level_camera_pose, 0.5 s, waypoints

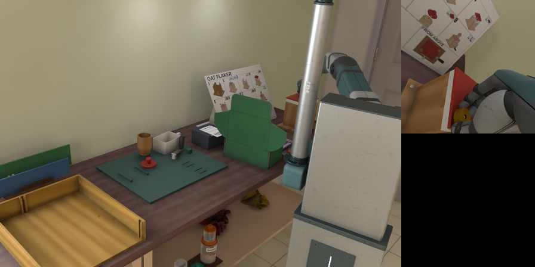R 558 626 1935, 25 96 13, -31 -5 95, 22, tips 15 27 126, 22 64 127, 4 63 126. Base. Camera 1613, 2 40 92, 100 -5 0
R640657734525596513469495595022t500500500i500500500m500500500 B500500500

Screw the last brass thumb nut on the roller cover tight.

R640657734510599507491494599003t505541480i499474488m501487493
